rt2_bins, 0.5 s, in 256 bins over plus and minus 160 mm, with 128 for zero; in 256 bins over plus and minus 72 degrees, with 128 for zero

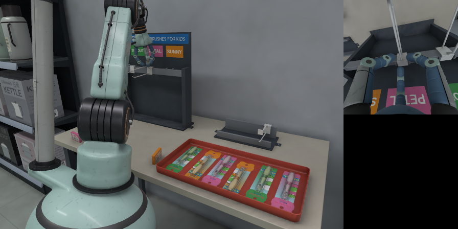R 509 299 328, 19 -2 -98, 63 77 11, 30, tips 0 -23 146, 20 11 147, -20 11 146. Base. Camera -431 -480 493, 78 53 -34, 55 -83 -3

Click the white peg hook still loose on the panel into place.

0 132 129 111 125 120 143 201 128 128 128 128 128 128 128 128 128 128 128 128
